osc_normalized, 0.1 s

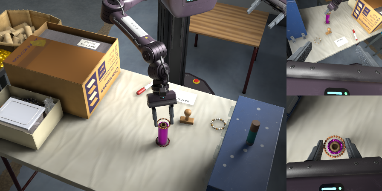R 668 -407 881, 52 -10 -85, -18 -98 0, 54. L 494 96 1139, 16 -82 -54, -97 -23 6, 110. Camera 1508 -808 1958, -66 25 -71, 36 93 -1

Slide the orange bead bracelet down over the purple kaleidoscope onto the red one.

[-0.001, 0.000, -0.059, 0.000, 0.000, 0.000, 0.13, 0.000, 0.000, 0.000, 0.000, 0.000, 0.000, -1.00]
